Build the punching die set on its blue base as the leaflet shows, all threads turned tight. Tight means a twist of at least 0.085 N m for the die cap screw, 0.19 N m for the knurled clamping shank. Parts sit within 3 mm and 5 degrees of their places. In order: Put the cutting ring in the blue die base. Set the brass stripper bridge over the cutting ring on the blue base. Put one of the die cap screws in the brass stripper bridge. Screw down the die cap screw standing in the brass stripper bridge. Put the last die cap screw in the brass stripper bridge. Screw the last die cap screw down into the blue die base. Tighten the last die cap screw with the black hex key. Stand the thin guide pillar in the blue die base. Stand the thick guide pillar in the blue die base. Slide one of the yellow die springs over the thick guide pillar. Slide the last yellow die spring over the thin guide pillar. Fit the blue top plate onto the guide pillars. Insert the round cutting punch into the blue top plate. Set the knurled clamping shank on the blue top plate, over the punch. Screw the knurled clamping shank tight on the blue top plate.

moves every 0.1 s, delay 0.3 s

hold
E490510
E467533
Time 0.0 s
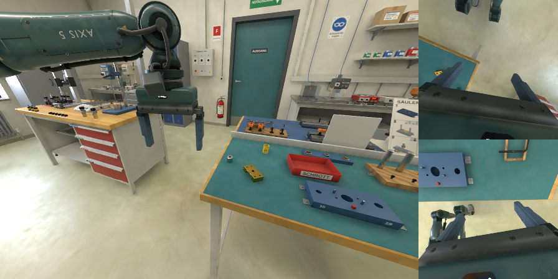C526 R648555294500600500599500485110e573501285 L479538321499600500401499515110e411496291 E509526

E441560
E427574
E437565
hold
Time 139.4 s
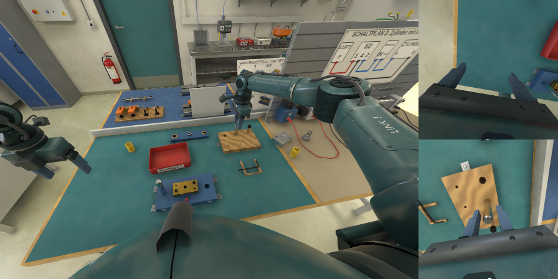C545 R534609383500600500482500598035e571537320 L392593307500600500599500517095e366529237 E490545

hold
hold
hold
hold
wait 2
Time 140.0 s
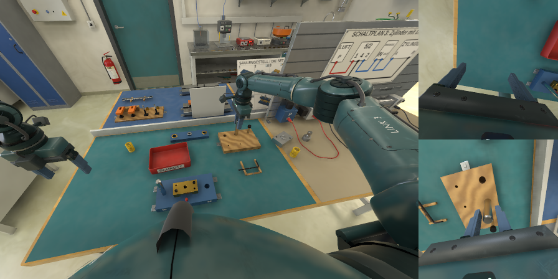C545 R534609383500600500482500598027e572538320 L392593307500600500599500517095e366529237 E490545

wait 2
R500490500
R499480499
R495473492
R490475482
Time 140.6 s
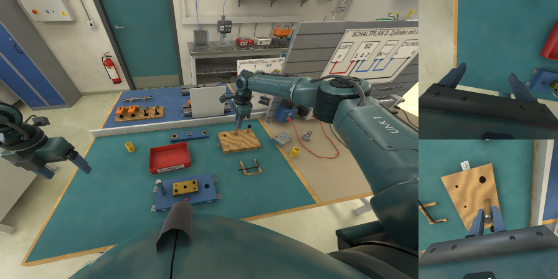C545 R534609383500600500482500598018e571538320 L392593307500600500599500517095e366529237 E490545

R484483468
R478492456
R475498450e515488494
R474499449
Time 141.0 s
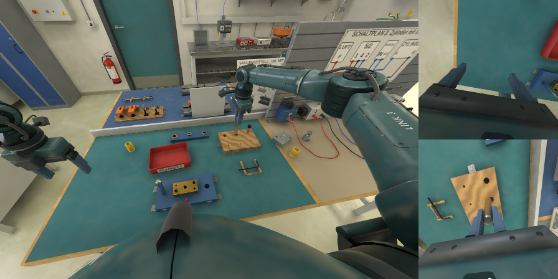C545 R532600380500600500482500598018e575533319 L392593307500600500599500517095e366529237 E490545

R474499449
R474499449
R474498449
R474498449
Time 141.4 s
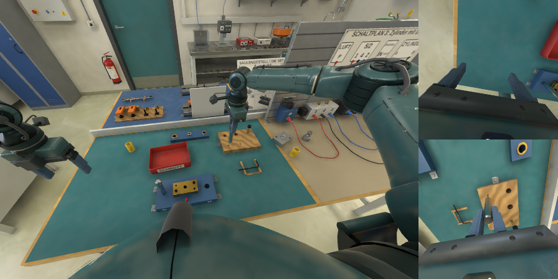C545 R523598360500600501482499598018e582528316 L392593307500600500599500517095e366529237 E490545

R474499449e489493503
R474499450e485491504
R474498449
R475499451
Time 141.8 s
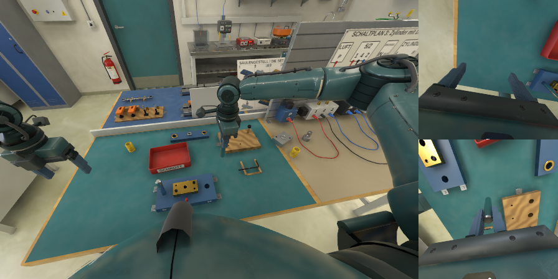C545 R512597339500600501482499598018e582527316 L392593307500600500599500517095e366529237 E490545

R480504461
R487509474
R493508487
hold
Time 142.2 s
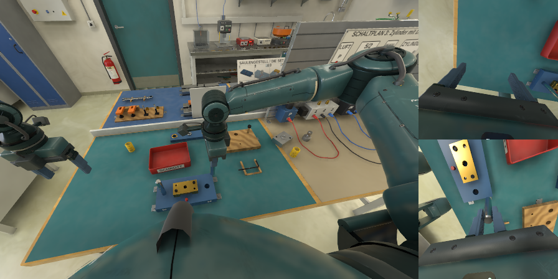C545 R501597318500600501482499598018e574524318 L392593307500600500599500517095e366529237 E490545

hold
R500499500
hold
R500501499
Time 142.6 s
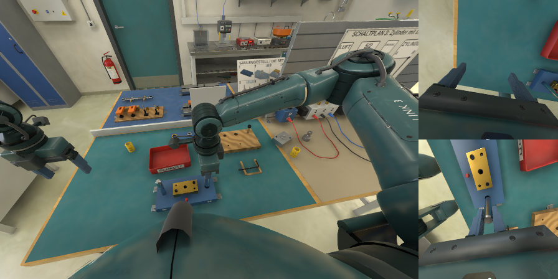C545 R498600311500600500482500598018e570525320 L392593307500600500599500517095e366529237 E490545

R501503499
R501505499
R500506500
R500509500
R500512500
R501513500
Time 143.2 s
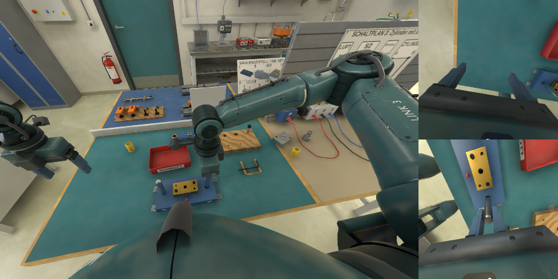C545 R498601310500600500482500598018e570526320 L392593307500600500599500517095e366529237 E490545

R500511500
R500506500
hold
hold
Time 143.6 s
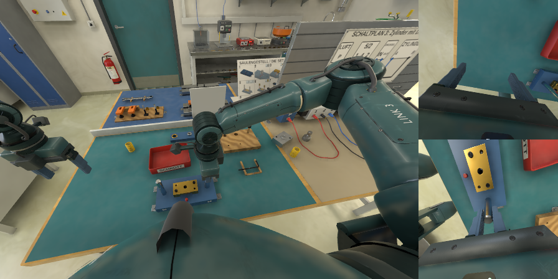C545 R498606310500600500482500598018e569529320 L392593307500600500599500517095e366529237 E490545

R500500500499500500510
hold
R500500500500500500500
hold
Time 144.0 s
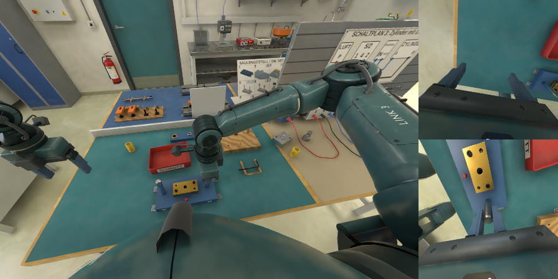C545 R498607310500600500482500598018e569530320 L392593307500600500599500517095e366529237 E490545

hold
hold
R500484500e503488499
R502469501500500500519e507481497
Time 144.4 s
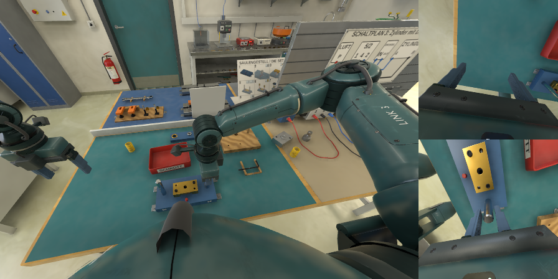C545 R498607310500600500482500598028e569530320 L392593307500600500599500517095e366529237 E490545

R509466504e514480494
R519474507
R533487514
R545501519
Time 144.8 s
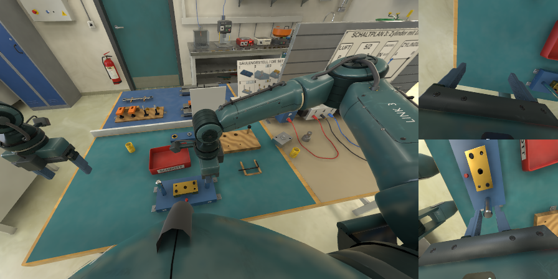C545 R498602311500600500482500598034e570527320 L392594307500600500599500517095e366529237 E490545

R552509521
R553510522e546507477
R552510521e544504474
R552510522
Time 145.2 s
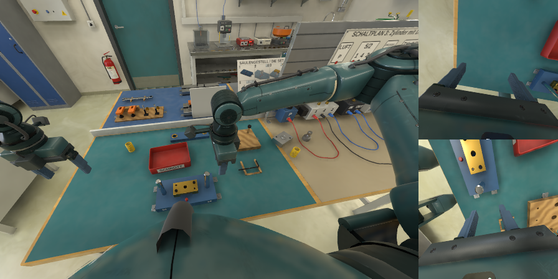C545 R511595316500600500482500598047e584523315 L392593307500600500599500517095e366529237 E490545

R553511522
R552510522
R552510522
R552510522
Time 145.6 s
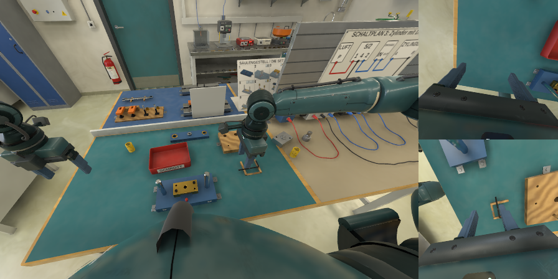C545 R533599325500600500482500598047e603527304 L392594307500600500599500517095e366529237 E490545

R552510522e518504478
R552510522
R552509522
R552510522
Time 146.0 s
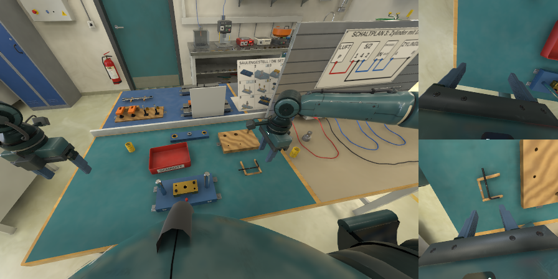C545 R555604334500600499482500598047e615531293 L392593307500600500599500517095e366529237 E490545

R553510522
R551510521
R546511519
R537512516e498501502
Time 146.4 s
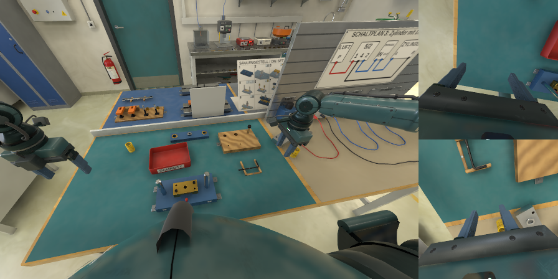C545 R577608343500600499482501598047e620533286 L392594307500600500599500517095e366529237 E490545

R522508509
hold
R500500501
hold
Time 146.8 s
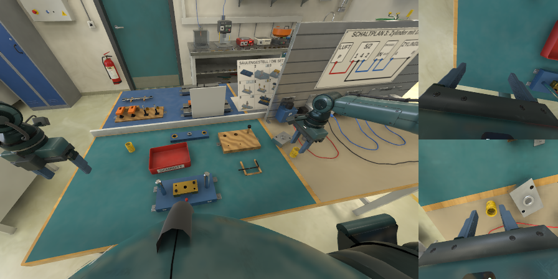C545 R596613351499600499482501598047e621535285 L392594307500600500599500517095e366529237 E490545

hold
R500505500
R500509500501500500500
R500514500
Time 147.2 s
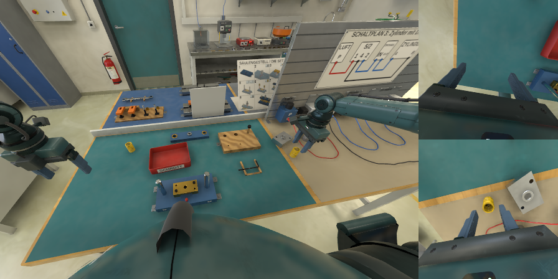C545 R598613352500600499482500598047e621535285 L392594307500600500599500517095e366529237 E490545

R499516500
R499517500
R500514500
R501508500
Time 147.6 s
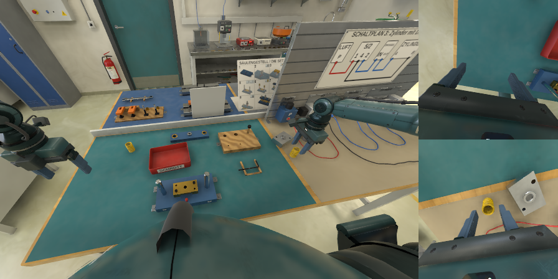C545 R598617352500600500482500598047e621536285 L392594307500600500599500517095e366529237 E490545

hold
hold
R499500500500500500460
R499500500500500500460
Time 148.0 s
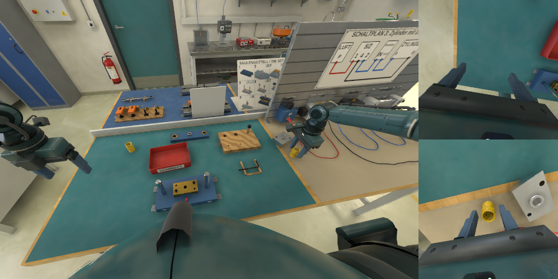C545 R598622352500600500482500598047e620537287 L392594307500600500599500517095e366529237 E490545

R500500500500500500460
R500500500500500500467
hold
hold
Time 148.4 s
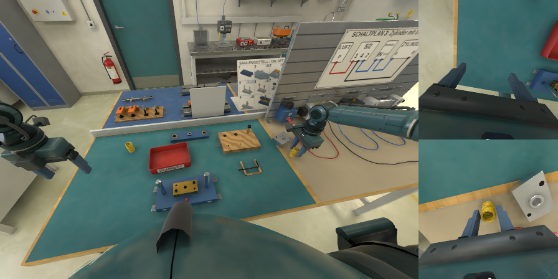C545 R598622352500600500482500598032e620537287 L392594307500600500599500517095e366529237 E490545

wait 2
R494488497
R485477493
R470476488
R458481483e500493499
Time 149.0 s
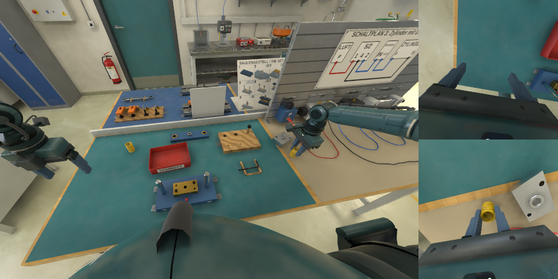C545 R598622352500600500482500598028e620537287 L392594307500600500599500517095e366529237 E490545

R451484480e497492504
R451484479
R452485479
R451485480
